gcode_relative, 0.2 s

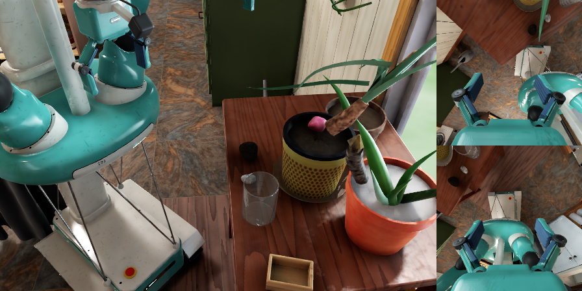R 432 -77 389, 0 0 -100, 0 -100 0, 96. L 406 370 382, 0 0 -100, 0 -100 0, 96. Camera 910 -362 711, -50 55 -67, 75 66 -2

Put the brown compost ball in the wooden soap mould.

T1 G91 G1 X0.5 Y0.0 Z-0.2
T2 G91 G1 X0.5 Y0.0 Z-0.2 A0.0 B0.0 C0.0 S73.0
